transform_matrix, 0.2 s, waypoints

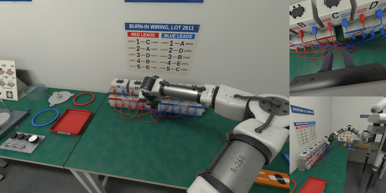R 811 45 176, 55 -1 -84, -2 -100 0, 30. Base. Head 7 39. Camera 255 11 656, 77 10 -63, 13 -99 0
matrix: 0.835 -0.020 0.550 0.811 -0.018 -1.000 -0.009 0.045 0.550 -0.002 -0.835 0.176; gripper: 0.030
base: 0.000 0.000 0.000
head: 0.126 0.675

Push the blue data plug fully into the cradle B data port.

matrix: 0.838 -0.020 0.545 0.784 -0.017 -1.000 -0.011 -0.006 0.545 0.000 -0.838 0.174
